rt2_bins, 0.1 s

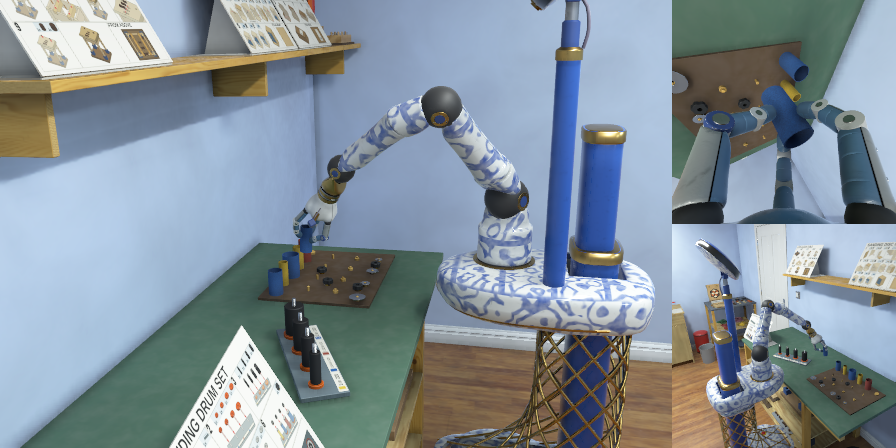R 600 7 215, 48 -29 -83, 72 -41 56, 30, tips 0 -18 145, 21 12 146, -22 13 146. Base. Camera 43 1728 772, 26 -93 -28, -97 -26 -3

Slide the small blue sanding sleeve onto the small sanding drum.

0 122 145 128 128 128 128 229 128 127 129 128 128 128 128 128 128 128 128 128
